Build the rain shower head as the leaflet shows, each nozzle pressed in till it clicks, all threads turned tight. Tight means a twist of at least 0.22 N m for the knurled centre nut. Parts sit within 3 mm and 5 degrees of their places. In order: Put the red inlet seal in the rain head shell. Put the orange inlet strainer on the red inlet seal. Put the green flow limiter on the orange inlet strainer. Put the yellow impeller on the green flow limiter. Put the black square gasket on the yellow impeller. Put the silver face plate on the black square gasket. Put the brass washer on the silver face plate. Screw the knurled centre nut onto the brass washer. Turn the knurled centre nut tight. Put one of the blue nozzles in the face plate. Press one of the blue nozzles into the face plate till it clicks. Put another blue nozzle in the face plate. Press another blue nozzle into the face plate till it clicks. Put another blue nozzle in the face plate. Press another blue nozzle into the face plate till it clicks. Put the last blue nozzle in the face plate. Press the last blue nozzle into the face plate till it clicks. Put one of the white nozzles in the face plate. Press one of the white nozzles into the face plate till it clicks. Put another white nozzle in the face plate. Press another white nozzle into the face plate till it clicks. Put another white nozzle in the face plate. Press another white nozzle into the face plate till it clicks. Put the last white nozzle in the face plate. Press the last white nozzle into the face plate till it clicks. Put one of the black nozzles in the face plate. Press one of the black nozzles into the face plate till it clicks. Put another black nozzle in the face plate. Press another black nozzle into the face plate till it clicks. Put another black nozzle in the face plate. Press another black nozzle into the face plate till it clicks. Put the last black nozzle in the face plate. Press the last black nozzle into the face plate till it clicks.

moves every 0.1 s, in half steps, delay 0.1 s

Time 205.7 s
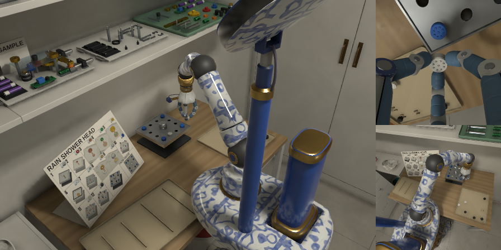C536 R491743607501600499515501599020t500482646i516509646m484508646e509643537

R437508519
R460506512m509496496
R485502506i493497497m507497497
Rt500503499i494498498m506498498
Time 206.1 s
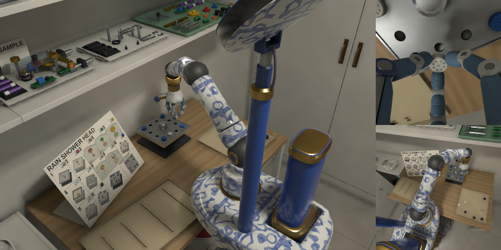C536 R479745611501600499514500599019t500482646i515509646m485508646e503651540

R500500500
Ri494497497
R500500500m506497497
R502506501
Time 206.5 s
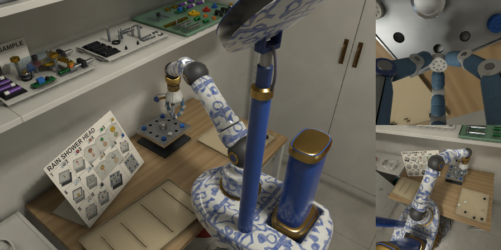C536 R478745611500600500514500599020t500482646i516509646m484509647e503651540

R502516501
R502526501
R502532501
R500528500
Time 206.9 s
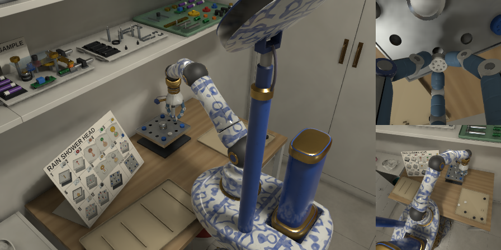C536 R479749611500600500514500599020t500482646i516509646m484508646e502652541

R500520500
R500514500
R500512500
R500508500
